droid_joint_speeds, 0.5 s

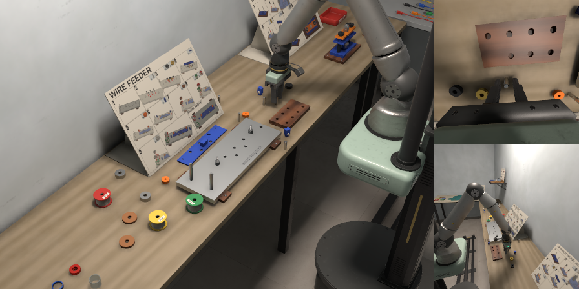R joints 2 31 2 122 -2 28 1, 467 -4 33, 0 0 -100, 0 100 0, 26. Torso joints 501. Base. Camera -333 1532 1201, 44 -64 -63, -82 -57 0

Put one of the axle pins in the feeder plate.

[0.00, 0.00, 0.00, 0.00, 0.00, 0.00, 0.00, 1.00, 0.000, 0.000, 0.000, 0.000]
